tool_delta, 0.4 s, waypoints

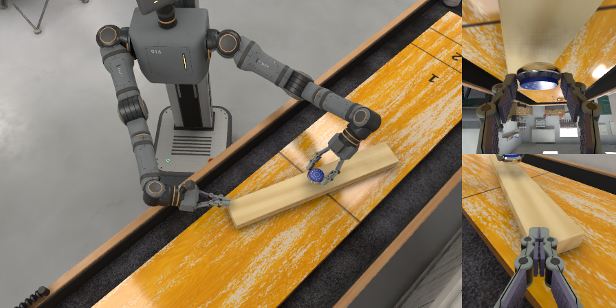R -43 1158 524, 96 27 -1, -1 0 -100, 0. L 264 1121 606, -57 72 -40, 58 -1 -82, 57. Camera 1216, -2 85 52, 100 2 0

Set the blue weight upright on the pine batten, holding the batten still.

R500500500500500500501 L506499499501500501490
